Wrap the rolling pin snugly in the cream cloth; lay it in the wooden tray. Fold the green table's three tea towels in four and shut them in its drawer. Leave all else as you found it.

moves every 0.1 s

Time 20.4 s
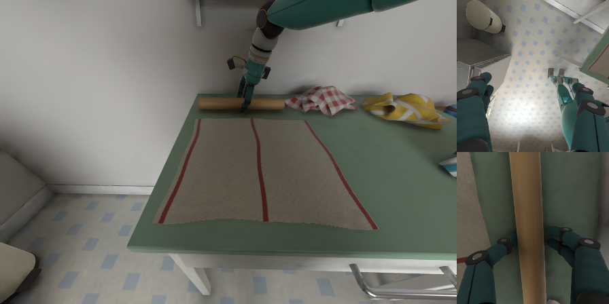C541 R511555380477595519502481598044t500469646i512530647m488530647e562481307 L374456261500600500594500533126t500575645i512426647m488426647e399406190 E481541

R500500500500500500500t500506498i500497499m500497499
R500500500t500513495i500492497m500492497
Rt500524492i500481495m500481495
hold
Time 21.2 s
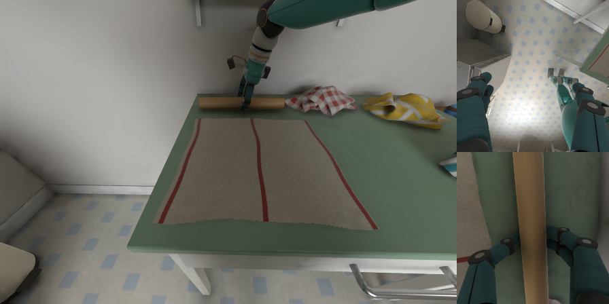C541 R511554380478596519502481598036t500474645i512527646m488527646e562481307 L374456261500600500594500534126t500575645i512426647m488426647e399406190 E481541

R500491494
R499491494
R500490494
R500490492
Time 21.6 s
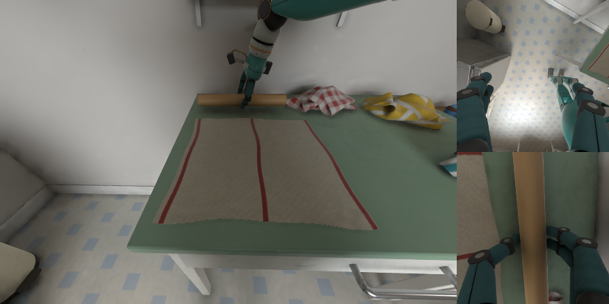C541 R511550377478595520502480598036t500474645i512527646m488527646e567479307 L374456261500600500594500534126t500575645i512426647m488426647e399406190 E481541

R501491485e519489501
R501491476
R501490471
R501491471
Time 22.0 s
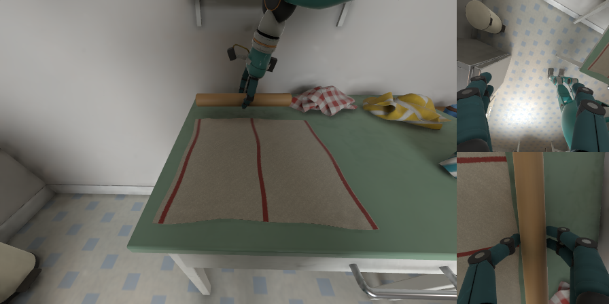C541 R511546367478595520502480598036t500474645i512527646m488527646e578474307 L374456261500600500594500533126t500575645i512426647m488426647e399406190 E481541

R501492472
R502492471
R502495469
R503498467
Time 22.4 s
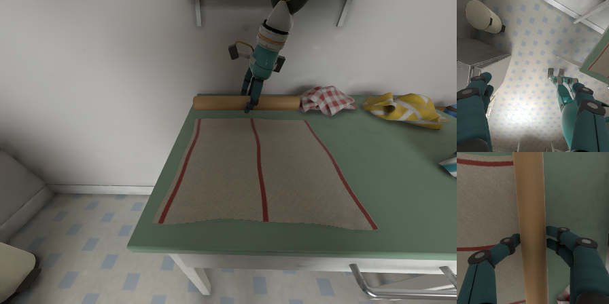C541 R512544353478595520502480598036t500474645i512527646m488527646e587471305 L374456261500600500594500534126t500575645i512426647m488426647e399406190 E481541

R503500466e517494495
R503500466e515493495
R503500466e514495495
R503500466
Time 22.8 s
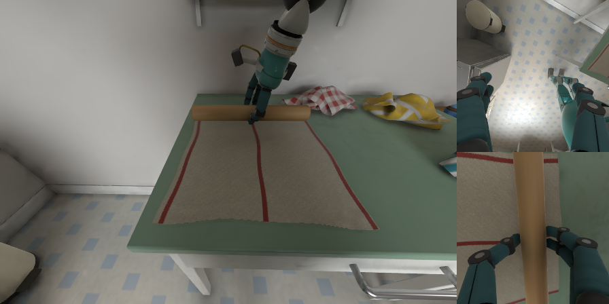C541 R514544338478595520502480598036t500474645i512527646m488527646e595468303 L374456261500600500594500534126t500575645i512426647m488426647e399406190 E481541

R503500466
R503500467
R503503474499500500500
R502506481
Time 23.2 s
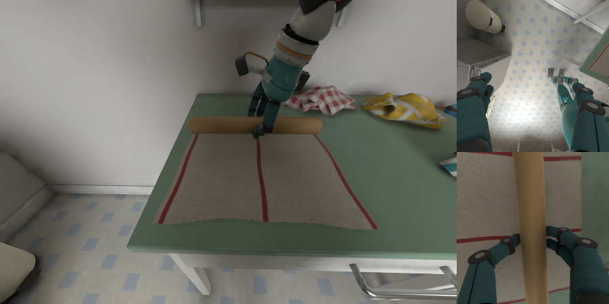C541 R515545326477595520502480598036t500474645i512527646m488527646e599468301 L374456261500600500594500534126t500575645i512426647m488426647e399406190 E481541

R501507485
R501508485
R501508485
R501507486
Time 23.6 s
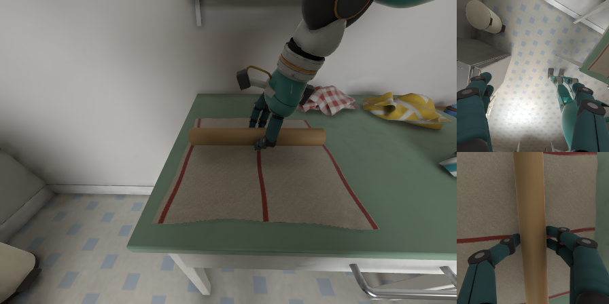C541 R516549319478596519502481598036t500474645i512527646m488527646e600471300 L374456261500600500594500534126t500575645i512426647m488426647e399406190 E481541

R501507490
R501508494
R500508496
R499507497e498501501
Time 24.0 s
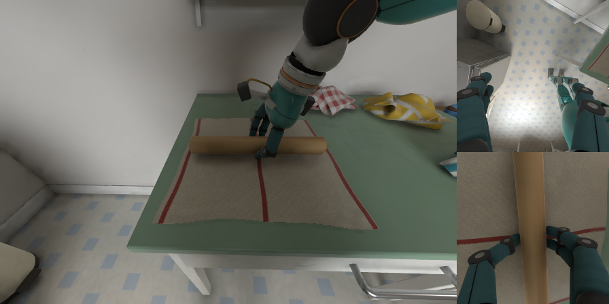C541 R516552317478596519502481598036t500474645i512527646m488527646e601473299 L374456261500600500594500534126t500575645i512426647m488426647e399406190 E481541

hold
R500500500
hold
hold
R500501500
